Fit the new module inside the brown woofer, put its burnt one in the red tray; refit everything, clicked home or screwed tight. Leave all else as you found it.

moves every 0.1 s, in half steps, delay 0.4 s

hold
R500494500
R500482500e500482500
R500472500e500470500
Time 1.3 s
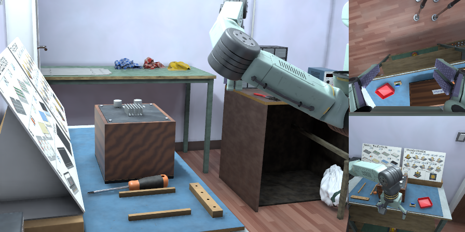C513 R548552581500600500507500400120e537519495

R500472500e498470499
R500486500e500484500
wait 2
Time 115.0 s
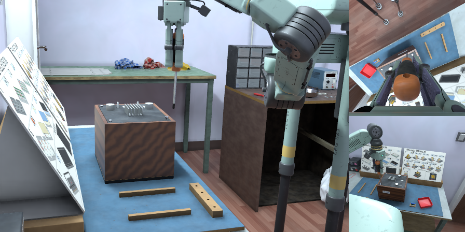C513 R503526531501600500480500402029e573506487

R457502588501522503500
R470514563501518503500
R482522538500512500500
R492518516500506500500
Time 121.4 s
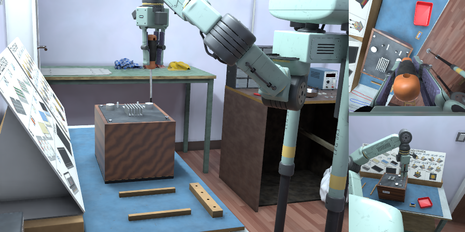C513 R486530564500600500584500554029e535511501

R501500503500604500500e499498502
R500498500500606500500e500498500
R500498500501606498500e500500500
R502500501501604498500e500500500
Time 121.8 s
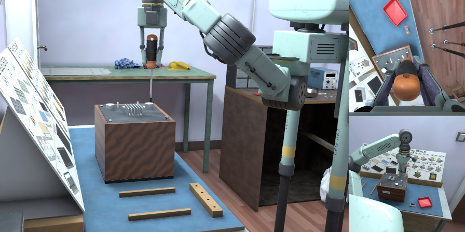C513 R486530565500600500599500489029e535511501

R502502501500600500500e500502500
R502504501499578502500e498506499
R500508500500542500500
R500508500500480500500e513486497
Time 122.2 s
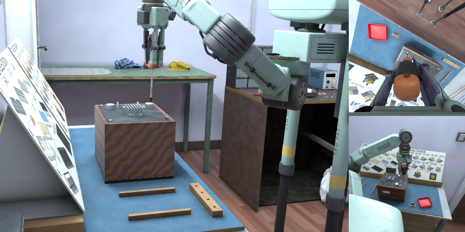C513 R486530565500600500555500417029e535511502

R498504499500422500500e532460499
R498502499500394500500
R498502499500388500500
R498502499500390500500e522474505
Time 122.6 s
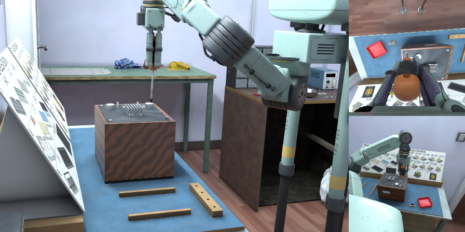C513 R486531565500600500530500405029e535511501

R498502499499388502500e510490503
R499502497500388500500e504496500
R499502497500392500500e503498499
R501502498500388500500e499504497
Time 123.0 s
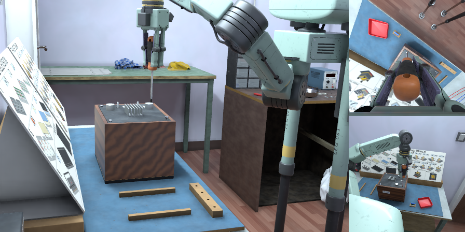C513 R486531565500600500589500455029e542502502

R501502498498388499500e496506498
R501502498498388499500e500500500
R501502498498390499500e503498499
R501502498498388499500e501502498
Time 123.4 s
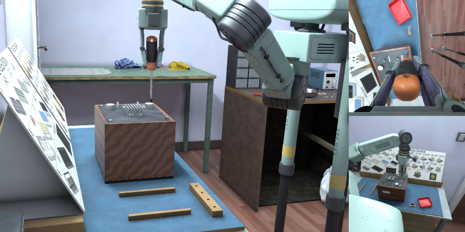C513 R486531565500600500597500524029e543501502

R501502498498390499500e499504497
R503502499498390499500e501500498
R503502499498390499500e503498499
R503502499500388500500e500502500
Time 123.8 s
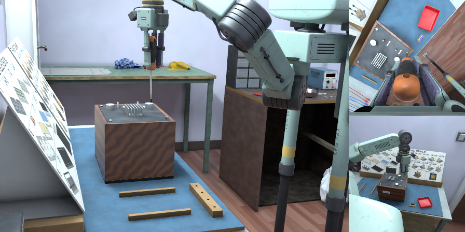C513 R486531564500600501539499592029e543502502

R502502501500390500500e498504499
R502502501498388499500e499500502
R502502501498390499500e499498502
R502502501500390500500e498502499
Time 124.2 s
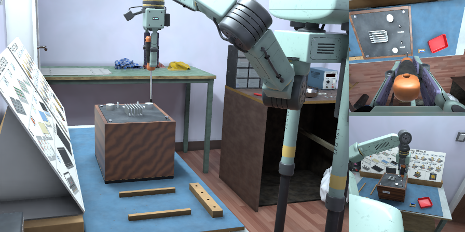C513 R487531564500600501460499592029e544502501

R500502500500390500500e504494502
R499502502501388498500e507490504
R499502502501394498500
R499502502500434500500e516478508
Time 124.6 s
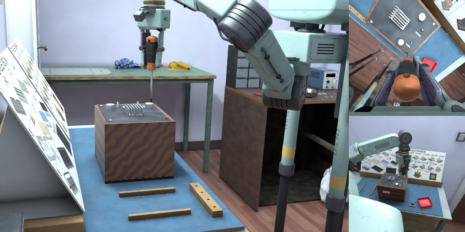C513 R487531565499600500410499543029e544502501

R500502500500478500500
R500502500
hold
R500502500500502500500
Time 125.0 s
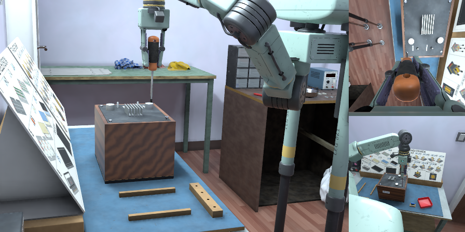C513 R487531565500600500405500468029e546499502

R500496500500510500500
R500492500500526500500
R500492500500558500500
R500496500500588500500
R500498500500604500500e455552490
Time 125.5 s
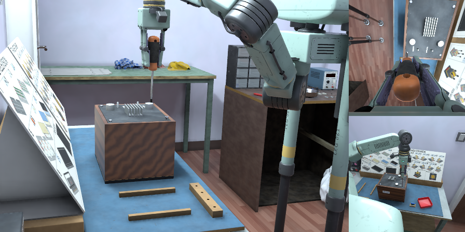C513 R487531565500600500407500464029e547498503

R501500498498606499500
R499500497498606499500
R498500499500606500500e479524501
R498500499500606500500e496506500
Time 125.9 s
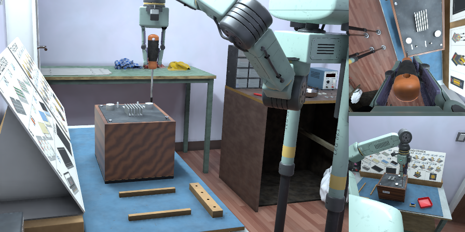C513 R487530565500600501400499503029e543502502

R500500500500604500500e502498501
R500500500500606500500e502498501
R498500499500604500500e500498500
R498498499500606500500e500498500
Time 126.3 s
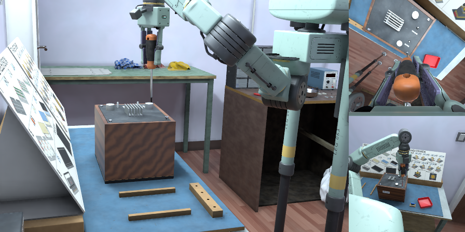C513 R487530564500600500432500573029e535511501

R500500500500606500500e500500500
R499500502500606500500e499500502
R497498501500604500500e499498502
R499498502500606500500e499498502
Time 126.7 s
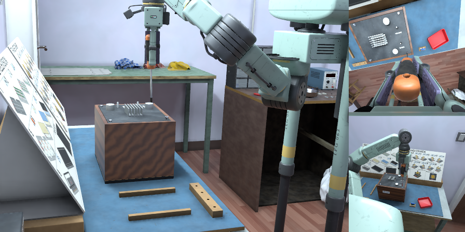C513 R487530564500600500502500600029e535511501

R499500502500608500500e500500500
R499500502500606500500e500500500
R499500502500606500500e499500502
R502500501500604500500e500500500
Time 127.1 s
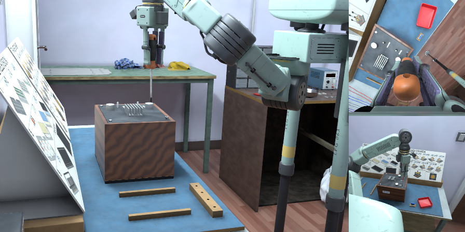C513 R486530564500600500571500571029e535511501

R502500501500604500500e500498500
R500500500500604500500e500498500
R500500500500604500500e499500502
R502500501500604500500e499500502
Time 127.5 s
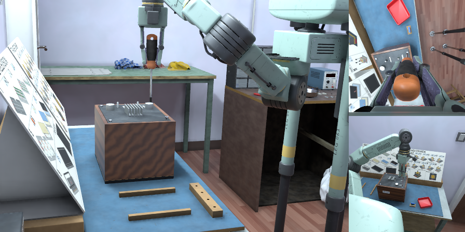C513 R486530565500600500600500499029e535511502

R502500501500600500500e499500502
R502504501500580500500e497502501
R500508500500544500500
R500508500500478500500
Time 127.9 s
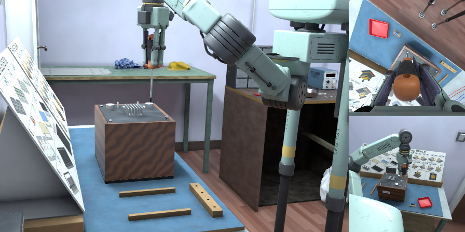C513 R486530565500600500571500429029e535511501

R497504501500422500500e530460502
R498502499500396500500
R498502499500388500500
R498502499500390500500e521476504
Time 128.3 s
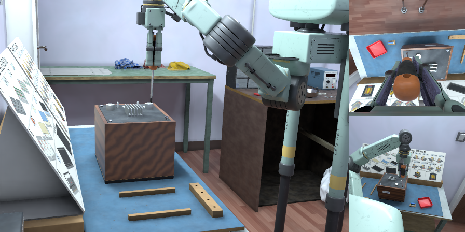C513 R487531565500600500525500403029e535511501

R498502499500390500500e500500500
R499502497500388500500e503498499
R499502497500390500500e507494499
R501502498499390502500e503500499
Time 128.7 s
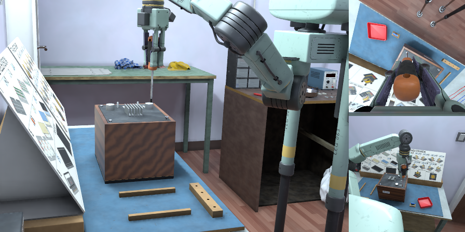C513 R486531565500600500584500446029e543502502

R501502498498390499500e498504499
R501502498500388500500e500500500
R501502498500390500500e503498499
R501502498498388499500e498502499
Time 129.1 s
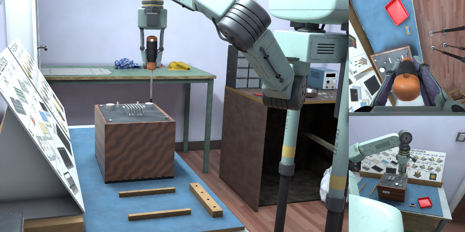C513 R486531565500600500599500515029e543501502

R501502498498390499500e496504498
R503502499498390499500e501500498
R503502499500390500500e504498500
R502502501500390500500e500502500
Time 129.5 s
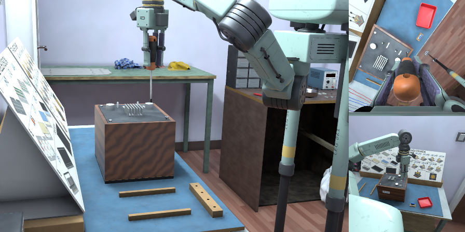C513 R486531564500600501556499583029e543501502

R502502501498390499500e497502501
R502502501498390499500e499498502
R502502501500388500500e502498501
R500502500500390500500e498502499
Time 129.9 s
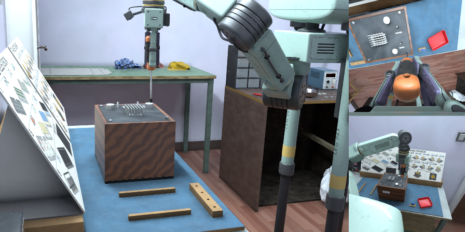C513 R487531564500600501469499595029e544502501

R500502500501388498500e496502500
R499502502501390498500e505490503
R501502503500396500500
R501502503500436500500e518476509
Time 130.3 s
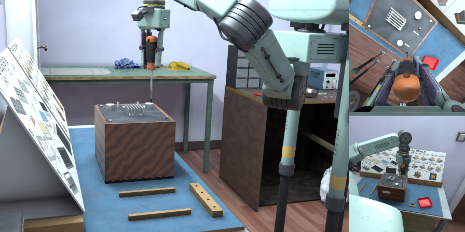C513 R487531565499600500409499542029e544502501

R500502500500474500500
hold
hold
R500496500500510500500
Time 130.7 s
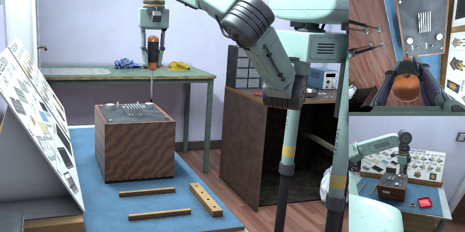C513 R487531565500600500403500475029e546498502

R500492500500526500500
R500492500500560500500
R500496500500588500500
R500498500498602499500e456550493
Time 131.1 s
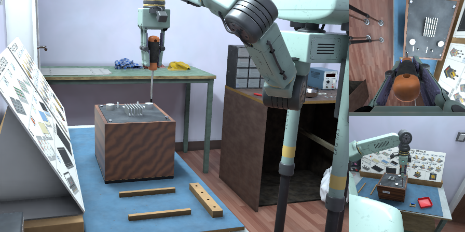C513 R487531565499600500407500464029e547497503

R499500497498604499500
R499500497500604500500
R501500498500604500500e480524499
R500500500500608500500e495504502
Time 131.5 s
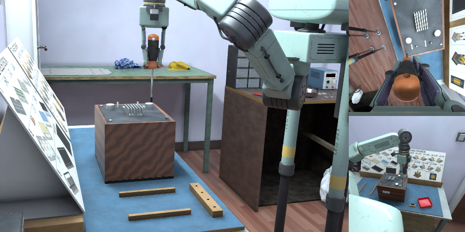C513 R487530565500600501401500513029e540505501

R500500500500608500500e502496501
R498498499500606500500e500498500
R498500499500606500500e500498500
R498500499500604500500e502498501
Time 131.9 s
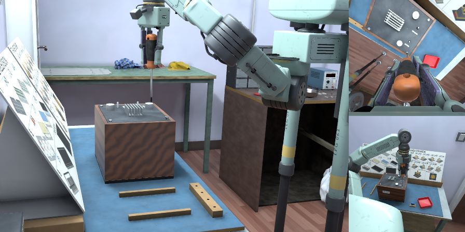C513 R487530564500600501430500572029e535511501

R498500499500606500500e502500501
R499498502500604500500e499500502
R499498502500604500500e499498502
R499500502500606500500e500498500
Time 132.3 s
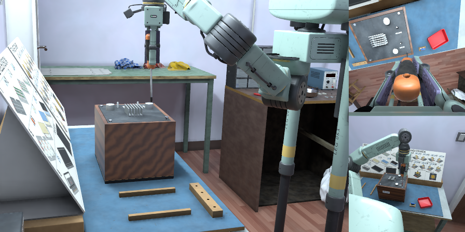C513 R487530564500600500512500599029e535511501

R500500500500608500500e500500500
R499500502500606500500e500500500
R499500502500606500500e499500502
R499500502500606500500e499498502
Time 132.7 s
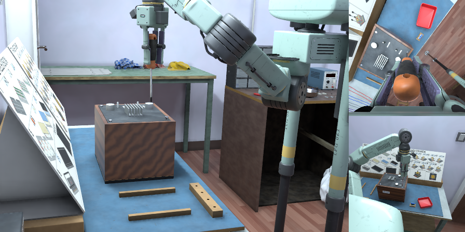C513 R486530564500600500578500563029e535511501

R500500500500606500500e500500500
R502498501500606500500e498502499
R502500501500604500500e497500501
R501500503500606500500e499498502
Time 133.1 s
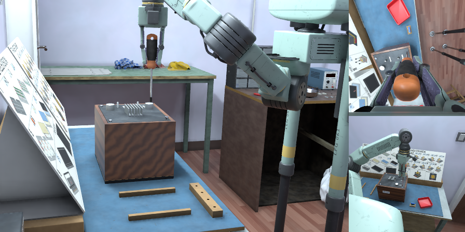C513 R486530565500600500599500490029e535511502

R499500502500602500500e499500502
R500504500500580500500e498504499
R500510500500544500500
R500508500500478500500e514486498
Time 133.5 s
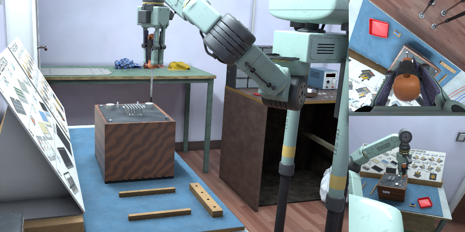C513 R486530565500600500564500423029e535511501

R498504499500422500500e533460501
R498502499500394500500
R498502499500390500500
R499502497500390500500e521476504
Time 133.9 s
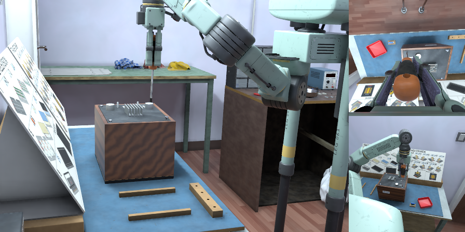C513 R486531565500600500524500403029e536510501

R499502497499390502500e503500499
R499502497498390499500e495506497
R499502497498390499500e498500499
R501502498497390501500e503498499
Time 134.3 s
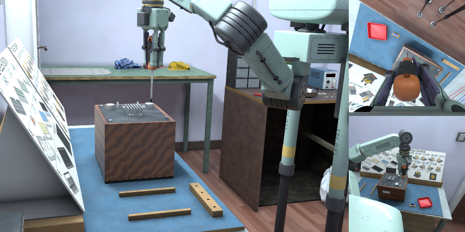C513 R486531565500600500579500438029e542502502

R501502498497388501500e506496501
R501502498498390499500e506494501
R501502498500388500500e504496500
R503502499498390499500e501502498
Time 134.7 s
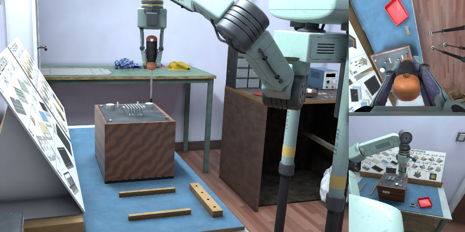C513 R486531565501600500599499514029e542502502

R503502499498390499500e498504499
R501502498498392499500e503498499
R503502499498388499500e503496499
R503502499498388499500e498502499
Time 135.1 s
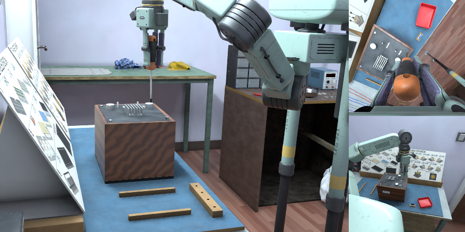C513 R486531564500600501557499582029e543501502

R502502501498388499500e498504499
R500502500500388500500e502500501
R502502501500388500500e502496501
R502502501500390500500e498500499
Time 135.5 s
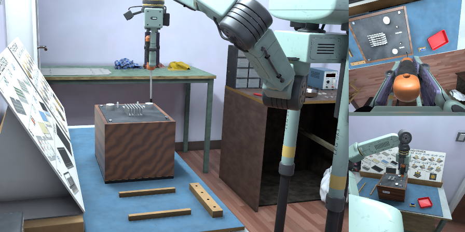C513 R487531564500600501479499598029e544501502

R499502502498390499500e495502502
R499502502499388497500e504492505
R499502502500396500500
R500502500500434500500
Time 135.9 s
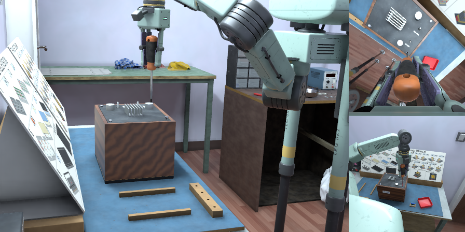C513 R487531564500600501414499551029e544501501

hold
hold
R500502500500500500500
hold
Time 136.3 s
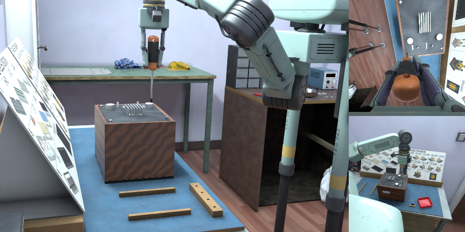C513 R487531565500600500403500475029e546498502

hold
R500494500e493506501
R500486500500504500500e488508501
R500482500500524500500
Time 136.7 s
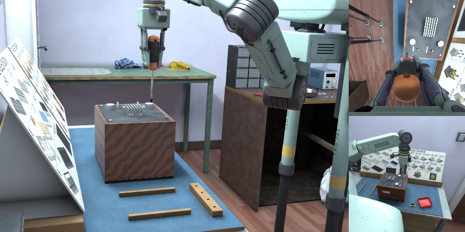C513 R487531565499600500407500464029e547497503

R500484500500550500500
R498490499501578498500
R496492498499600497500
R492496498500610500500
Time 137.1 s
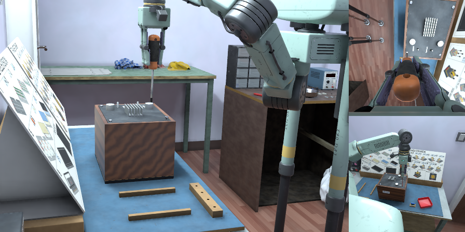C513 R487530565500600500406500465029e546498503

R486498497500610500500e467532503
R479500496500612500500e480512508
R473500495500614500500e488500510
R467500494499614502500e487496511
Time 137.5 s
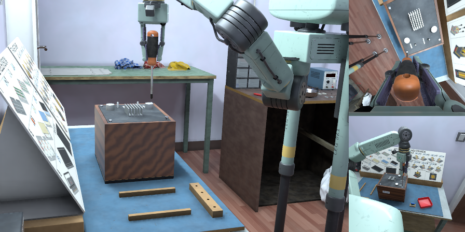C513 R486527565501600500404500528029e538506502

R463498492499612502500e486496513
R459500492500614500500e485496515
R457500491500612500500e485498515
R454500490502614501500e485498517
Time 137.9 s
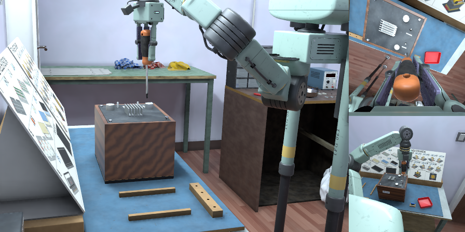C513 R482527564501600500447500585029e535508504

R455500488502612501500e485498517
R454500485499614502500e485498517
R455498486499612502500e486498518
R458498485500614500500e486498518
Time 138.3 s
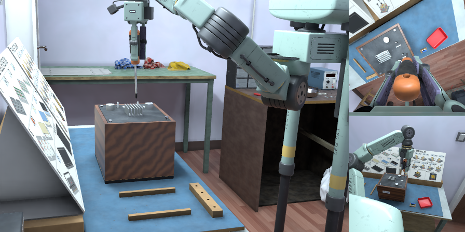C513 R474527562501600500527500596029e531507507

R459500483500614500500e486500518
R464500483501612503500e488500514
R465500484501612503500e489500512
R471500487500614500500e488500514
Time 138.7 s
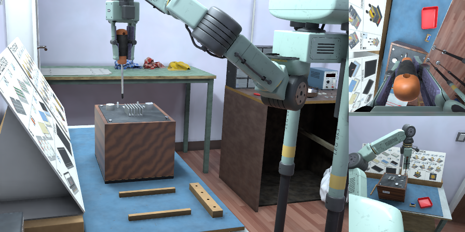C513 R464527560501600499589500546029e528507511

R474502489500612500500e489502512
R480504490500612500500e491504509
R487504491500612500500e495504504
R493504496499614502500e497504501
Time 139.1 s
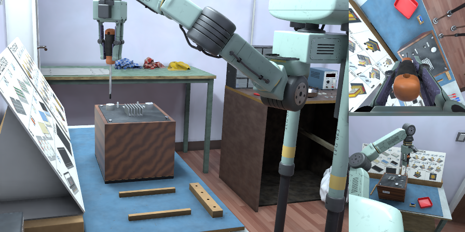C513 R456527556500600500593500464029e525507515

R498504499499606502500e499504497
R500502500500568500500
hold
hold
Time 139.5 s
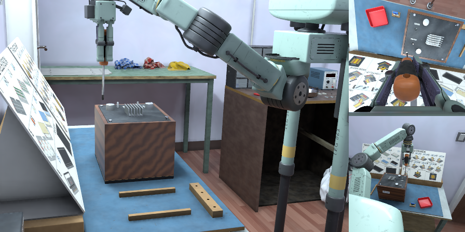C513 R451528554500600500527500404029e523508517

R500500500500500500500
hold
R500500500500504500500
R502508501500516500500
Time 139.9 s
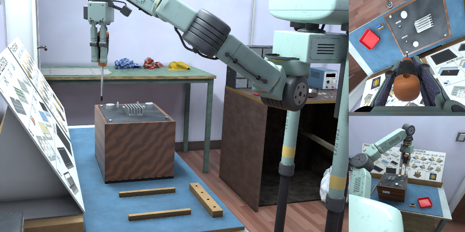C513 R451528554500600500487500401029e522508517

R502516501500526500500
R500518500500520500500
R500516500500500500500
R500510500500456500500
R500504500500414500500
